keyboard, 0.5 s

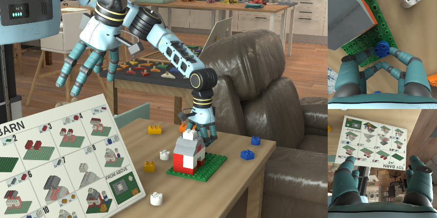R -156 245 979, -35 92 17, -43 0 -90, 112, tips 19 -66 131, 19 66 131, -19 66 131, -19 -66 131. L 127 587 1468, 0 100 1, -56 0 83, 25, tips 18 20 130, 19 -21 131, -19 -5 126, -19 5 126. Base. Camera 626, 0 30 95, 100 -1 0

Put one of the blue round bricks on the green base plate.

L> f4 w1 k1 q1 x15 ring 0 1 1
